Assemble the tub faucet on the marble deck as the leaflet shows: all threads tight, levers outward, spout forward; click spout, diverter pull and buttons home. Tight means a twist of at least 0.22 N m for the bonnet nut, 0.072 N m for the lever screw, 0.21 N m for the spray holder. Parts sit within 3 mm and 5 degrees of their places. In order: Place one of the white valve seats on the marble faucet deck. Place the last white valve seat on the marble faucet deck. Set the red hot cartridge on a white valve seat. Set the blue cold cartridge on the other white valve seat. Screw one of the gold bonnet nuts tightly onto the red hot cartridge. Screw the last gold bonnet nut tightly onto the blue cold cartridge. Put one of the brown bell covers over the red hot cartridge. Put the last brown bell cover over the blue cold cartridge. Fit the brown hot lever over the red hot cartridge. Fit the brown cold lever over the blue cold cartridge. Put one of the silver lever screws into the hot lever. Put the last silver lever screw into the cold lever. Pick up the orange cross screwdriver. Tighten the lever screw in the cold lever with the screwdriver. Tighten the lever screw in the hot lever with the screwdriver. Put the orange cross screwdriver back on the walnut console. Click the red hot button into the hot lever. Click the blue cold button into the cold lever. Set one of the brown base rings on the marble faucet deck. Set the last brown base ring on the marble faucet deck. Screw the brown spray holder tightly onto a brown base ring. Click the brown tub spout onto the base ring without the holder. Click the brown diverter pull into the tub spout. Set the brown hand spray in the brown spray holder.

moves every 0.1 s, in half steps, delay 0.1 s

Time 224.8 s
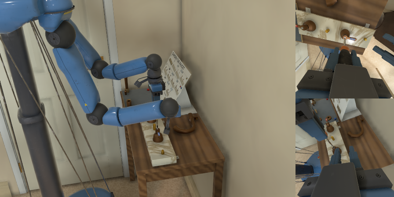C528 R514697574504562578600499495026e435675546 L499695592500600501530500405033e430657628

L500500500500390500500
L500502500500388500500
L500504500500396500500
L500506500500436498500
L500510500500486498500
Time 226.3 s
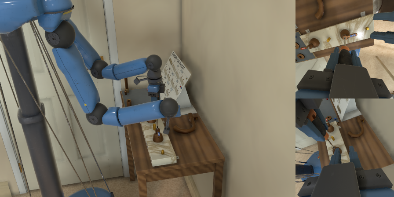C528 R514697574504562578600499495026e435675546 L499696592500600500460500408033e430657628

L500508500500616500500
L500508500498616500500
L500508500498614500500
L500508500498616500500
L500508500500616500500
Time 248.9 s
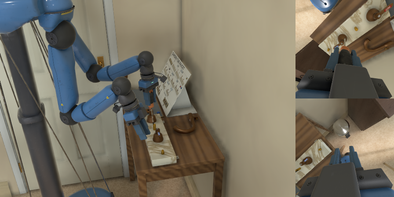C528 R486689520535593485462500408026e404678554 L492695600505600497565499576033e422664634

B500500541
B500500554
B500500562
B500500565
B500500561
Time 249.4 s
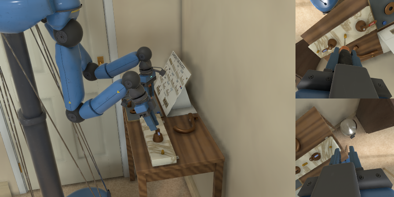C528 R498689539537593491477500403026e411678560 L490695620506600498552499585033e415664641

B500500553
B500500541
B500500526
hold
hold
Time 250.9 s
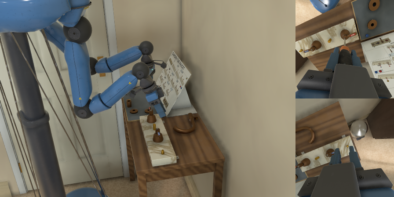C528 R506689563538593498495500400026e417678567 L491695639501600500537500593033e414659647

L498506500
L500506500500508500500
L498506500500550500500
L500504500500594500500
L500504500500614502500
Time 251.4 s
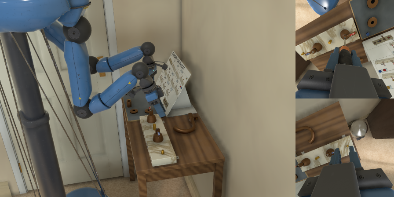C528 R506689563538593498495500400026e417678567 L492696639500600500552500586033e415658647

L500504502500616502500
L498504502500618500500
L498504500500618500500
L500504500500618500500
L500504500500618500500
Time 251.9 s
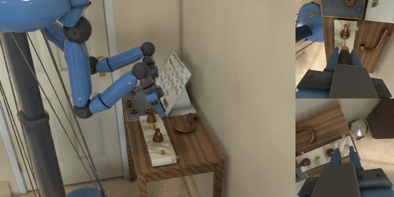C528 R506689563538593498495500400026e417678567 L492696639500600501600500493033e415658647

L498504500500618500500
L498504500500618500500
L498504502500618500500
L498504502500618500500
L500504502500616500500
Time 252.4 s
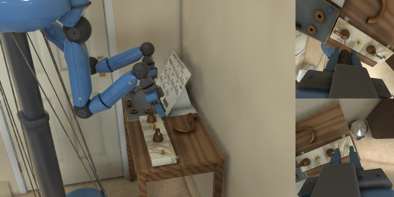C528 R506689563538593498495500400026e417678567 L491696639501600501537500407033e415659647

L500504502500618500500
L500506502500618500500
L502506502500618500500
L502506500500618500500
L502506500500618500500
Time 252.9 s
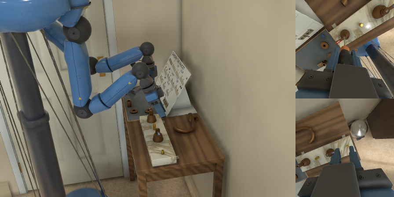C528 R506689563538593498495500400026e417678567 L492696639500600499433500425033e415659647

L500506500500618498500
L500506500500618498500
L500506498500618500500
L500506498500618500500
L498506500498618500500
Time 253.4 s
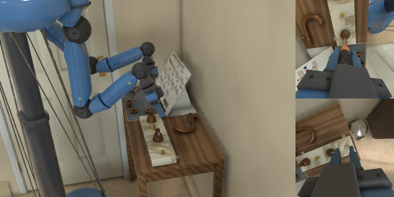C528 R506689563538593498495500400026e417678567 L492696639500600500404500527033e415658647

L498506502498618500500
L500506500498618500500
L500506500500608500500
L500506500500568500500
hold
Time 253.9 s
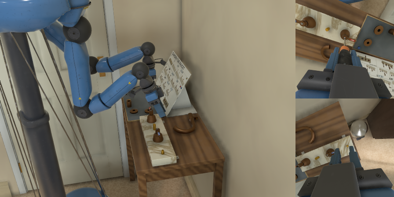C528 R506689563538593498495500400026e417678567 L492696639499600500479500598033e415658647

hold
L500506500500502500500
hold
hold
L500498500500494500500
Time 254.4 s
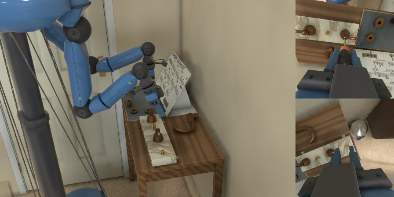C528 R506689563538593498495500400026e417678567 L492696639499600500490500600033e415658647

L500492500500482500500
L500490500500444500500
L498494500500408500500
L498496502500392500500
L498498502500390500500
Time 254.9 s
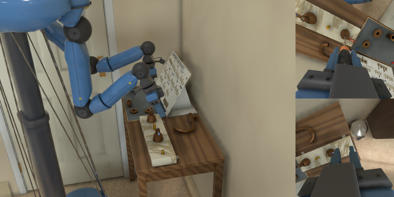C528 R506689563538593498495500400026e417678567 L492695639499600500451500587033e415658647

L500498500500390500500
L500500500500388500500
L500500500500388500500
L500498500500388500500
L500498498500388500500
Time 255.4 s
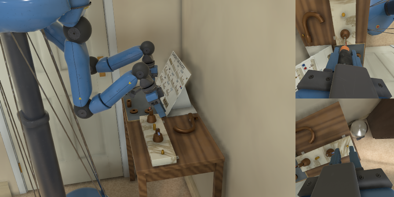C528 R506689563538593498495500400026e417678567 L492695639500600499400500500033e415658647

L498498498500390500500
L498500500500390500500
L500500500500388500500
L500500500500388500500
L500498500500388500500
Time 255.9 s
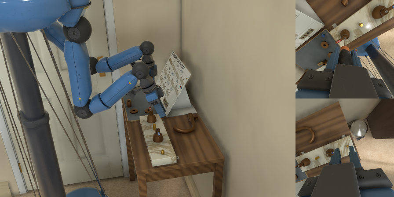C528 R506689563538593498495500400026e417678567 L492695639501600500452500412033e415658647

L500498500500388500500
L500498500500388500500
L498500500500388500500
L498500500500390500500
L500500500500390500500
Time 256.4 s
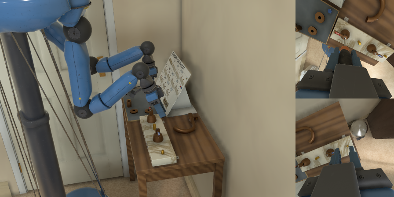C528 R506689563538593498495500400026e417678567 L492695639500600501554501416033e415658647

L500498500500388500500
L500500500500388500500
L500504502500396500500
L500508502500436500500
L500510500500486500500
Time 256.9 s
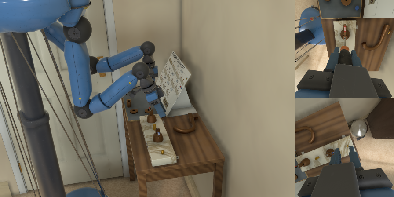C528 R506689563538593498495500400026e417678567 L492695639499600501600501503033e415658647

L498508500500544500500
L498506500500590500500
L498506500500610500500
L498506500500614500500
L500506500500616500500
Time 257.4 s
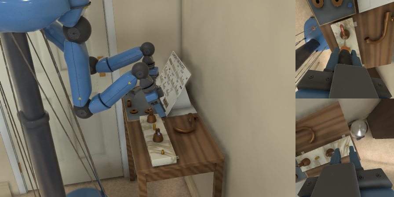C528 R506689563538593498495500400026e417678567 L492696639500600500591500459033e415658647

L500506500500616500500
L500506500500614500500
L498506500500614500500
L498506500500616500500
L500506500500616500500
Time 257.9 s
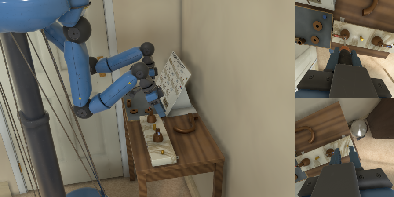C528 R506689563538593498495500400026e417678567 L492696639501600500506500400033e415659647

L500506502500614500500
L500506502500614500500
L500506500500616500500
L500506500502616500500
L500506500500616500500
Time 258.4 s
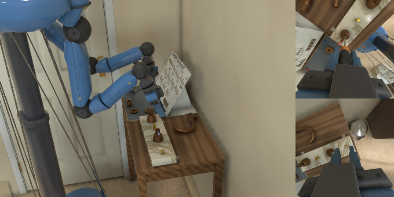C528 R506689563538593498495500400026e417678567 L492696639500600499415500447033e415659647

L500506502500614500500
L498506500500614500500
L498506500500616500500
L500506500500616500500
L500506500500616500500
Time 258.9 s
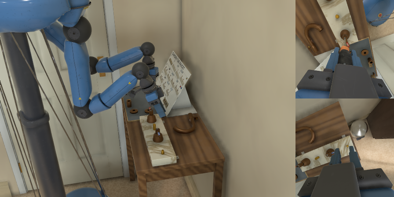C528 R506689563538593498495500400026e417678567 L492696639500600499413500550033e415658647

L500506500500616500500
L500506500500608500500
L500506500500568500500
hold
hold
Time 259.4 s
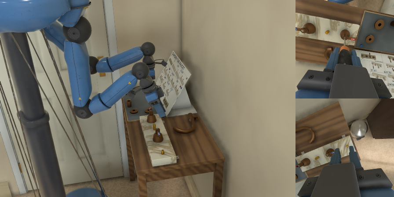C528 R506689563538593498495500400026e417678567 L492696639499600500488500599033e415658647

L498506500500502500500
hold
L500500500500496500500
L500494500500482500500
L500490500500446500500
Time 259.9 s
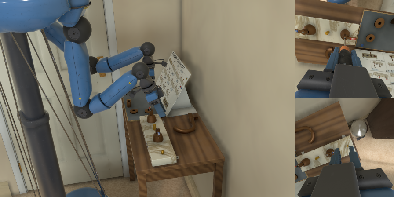C528 R506689563538593498495500400026e417678567 L492696639499600500488500599033e415658647

L500492500500410500500
L498496500500392500500
L498498500500388500500
L498500500500388500500
L500500500500388500500
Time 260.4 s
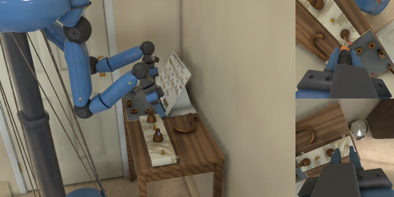C528 R506689563538593498495500400026e417678567 L492695639500600499420500560033e415658647

L500498500500390500500
L500498500500390500500
L498500500500388500500
L498500500500388500500
L500500500500388500500
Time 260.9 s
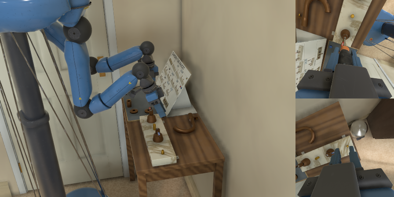C528 R506689563538593498495500400026e417678567 L492695639501600500409501458033e415659647

L500498500500388500500
L500498500500388500500
L500498500500390500500
L500500500500390500500
L500500500500388500500
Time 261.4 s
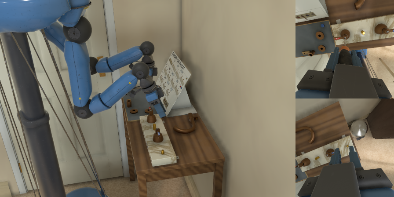C528 R506689563538593498495500400026e417678567 L492695639500600501492501400033e415658647

L500498500500388500500
L498498500500388500500
L498498500500388500500
L500500500500390500500
L500502500500388500500
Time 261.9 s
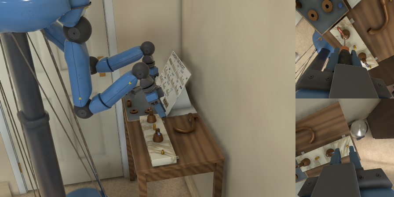C528 R506689563538593498495500400026e417678567 L491695639499600501584501445033e415658647

L500504500500396498500
L500508500500436498500
L500510500500486500500
L498508502500544500500
L498506500500590500500
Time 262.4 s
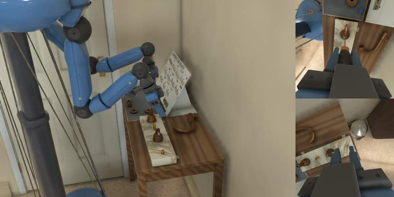C528 R506689563538593498495500400026e417678567 L492696639499600500599501511033e415658647

L500506500502610502500
L500506500502616502500
L498506502500616500500
L498506502500614500500
L498506502500616500500
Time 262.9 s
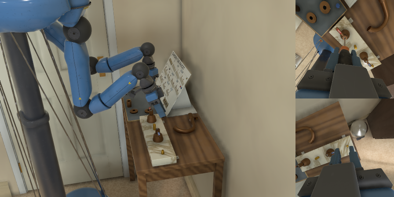C528 R506689563538593498495500400026e417678567 L492696639500600501565500424033e415659647

L500506502500616500500
L500506502500616500500
L500508500502614500500
L500508500502614500500
L500508502502616500500
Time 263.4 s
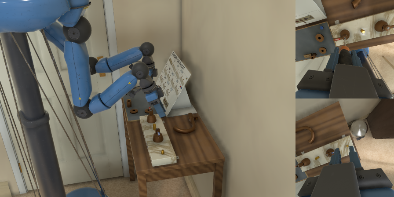C528 R506689563538593498495500400026e417678567 L491696639501600500464500407033e415659647

L500508502500616500500
L500508502500616500500
L500508502500616500500
L500508502500614500500
L500508500500614500500
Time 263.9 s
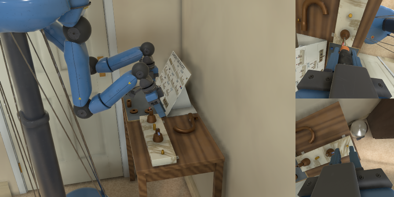C528 R506689563538593498495500400026e417678567 L492696639500600499401500488033e415658647

L498508500500616500500
L498508500500616498500
L498508500500616500500
L500508500500616500500
L500508500500606500500
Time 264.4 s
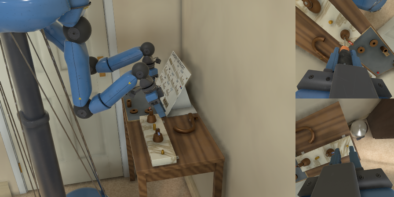C528 R506689563538593498495500400026e417678567 L492697639500600499443501582033e415658647

L500508500500566500500
L500508500500526500500
hold
hold
L500500500500496500500
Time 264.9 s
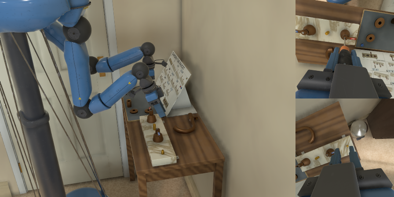C528 R506689563538593498495500400026e417678567 L492697639499600499490501599033e415658647

L500494500500482500500
L500492500500446500500
L498494500500410500500
L498496500500392500500
L498498500500388500500
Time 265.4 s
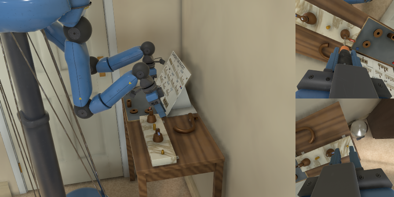C528 R506689563538593498495500400026e417678567 L492696639500600499452501588033e415658647

L500498500500388500500
L500500500500388502500
L500500500500390502500
L500498500500388500500
L500498500502388500500
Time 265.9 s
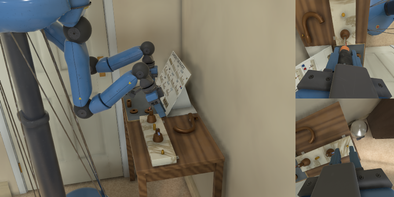C528 R506689563538593498495500400026e417678567 L492696639500600499400500500033e415658647

L498498500500388500500
L498498500500390500500
L500500500500390500500
L500500500500388500500
L500500500500388500500
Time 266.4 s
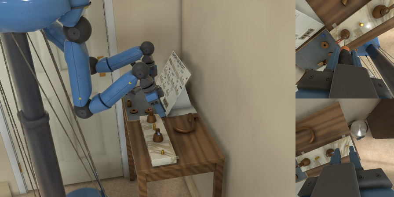C528 R506689563538593498495500400026e417678567 L492695639500600500451500413033e415659647

L500500500500388500500
L500498500500388500500
L498498500500390500500
L498498500500390500500
L500500500500388500500
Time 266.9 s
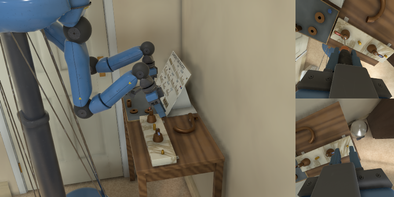C528 R506689563538593498495500400026e417678567 L492695639500600501553501415033e415658647

L500500500500388500500
L500500500500388500500
L500504500500396500500
L500508500500436500500
L498510500500486500500
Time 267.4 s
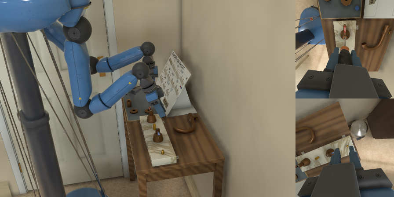C528 R506689563538593498495500400026e417678567 L492696639499600500600501504033e415658647

L498508500502544500500
L498508500502592500500
L498508502500612500500
L500508502500614502500
L500508502500614502500
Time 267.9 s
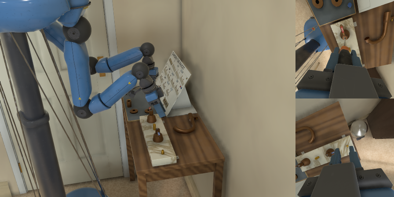C528 R506689562538593498495500400026e417678567 L491697639500600501591500458033e415659647

L498508502500614500500
L498508502502616500500
L498508502502616500500
L500508502502616500500
L500508502502616500500
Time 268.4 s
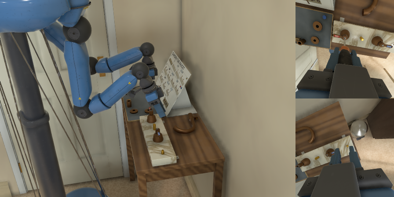C528 R506689562538593498495500400026e417678567 L491697639501600500506500400033e414659647

L500508502502614500500
L500508502500614500500
L500508502500616500500
L500508502502616500500
L500508502502616500500
